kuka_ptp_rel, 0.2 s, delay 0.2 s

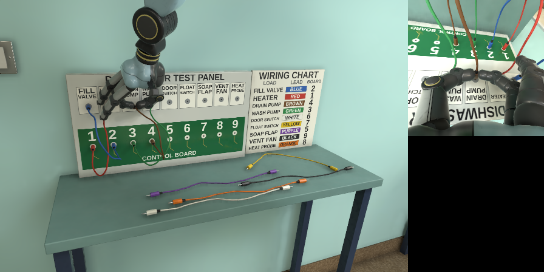R joints -33 51 -18 95 -7 8 -44, 875 234 238, 53 -4 -85, 22 97 9, 5, tips 0 -14 159, 30 93 177, 0 14 161, -30 93 177. Torso joints 705. Camera 118 626 450, 70 -62 -34, -66 -75 3

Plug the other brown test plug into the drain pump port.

PTP_REL {A1 0.25, A2 0.26, A3 0.16, A4 -0.62, A5 -0.05, A6 0.32, A7 -0.07}
GRIP(0.0)
